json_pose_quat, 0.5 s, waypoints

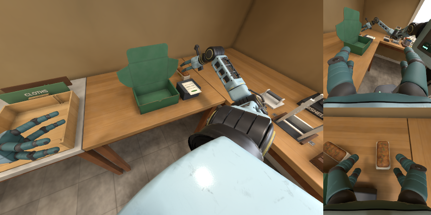R 469 -668 125, 70 -20 -68, -30 -95 -3, 80, tips 19 -48 132, 19 49 132, -19 49 132, -19 -48 132. L 439 69 228, -23 -97 -7, -95 20 26, 112, tips 19 66 131, 19 -66 131, -19 -66 131, -19 66 131. Base. Head -44 51. Camera 107 -55 519, 45 -44 -77, -70 -71 0
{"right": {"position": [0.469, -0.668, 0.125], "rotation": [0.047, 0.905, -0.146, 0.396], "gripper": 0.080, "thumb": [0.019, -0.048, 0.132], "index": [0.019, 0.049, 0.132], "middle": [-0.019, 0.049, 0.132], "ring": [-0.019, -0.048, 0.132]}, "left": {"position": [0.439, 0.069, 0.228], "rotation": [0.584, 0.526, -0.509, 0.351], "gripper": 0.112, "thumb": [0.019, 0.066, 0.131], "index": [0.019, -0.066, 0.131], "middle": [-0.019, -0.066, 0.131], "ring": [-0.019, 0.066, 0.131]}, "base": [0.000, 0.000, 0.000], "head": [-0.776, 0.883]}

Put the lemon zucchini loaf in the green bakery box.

{"right": {"position": [0.499, -0.702, 0.105], "rotation": [0.065, 0.928, -0.197, 0.311], "gripper": 0.088, "thumb": [0.019, -0.052, 0.131], "index": [0.019, 0.053, 0.131], "middle": [-0.019, 0.052, 0.131], "ring": [-0.019, -0.052, 0.131]}, "left": {"position": [0.439, 0.070, 0.228], "rotation": [0.585, 0.525, -0.510, 0.351]}}
